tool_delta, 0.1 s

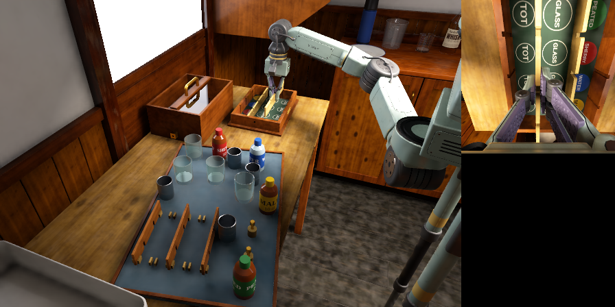R 169 579 1162, -1 100 -2, -93 0 36, 5. Base. Camera 665, 0 59 80, 100 1 0

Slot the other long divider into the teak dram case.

R499500504500500500495
